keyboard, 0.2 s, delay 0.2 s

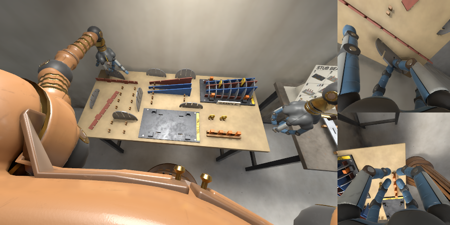R 566 649 268, 0 100 0, -83 0 -56, 29, tips 0 -25 179, 24 0 179, 0 24 179, -24 0 179. L -442 781 802, 0 100 0, -31 0 -95, 0, tips 0 9 178, 129 0 171, 0 -9 179, -131 0 169. Base. Head 17 62. Camera 868, 0 88 47, 100 0 0

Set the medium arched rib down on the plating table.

R> x1 L> d3 r43 s2 thumb 0 3 2 index -1 0 0 middle -1 -4 4 ring 4 0 3
